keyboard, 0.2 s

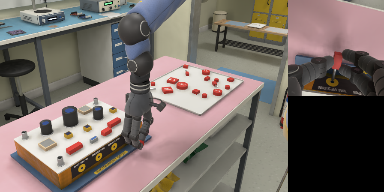R -15 559 767, -1 100 -2, -53 -3 -85, 10, tips 0 -15 176, 15 20 178, -15 16 178. Base. Camera 616, 0 46 89, 100 0 0

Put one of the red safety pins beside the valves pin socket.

> a3 f1 w3 x10
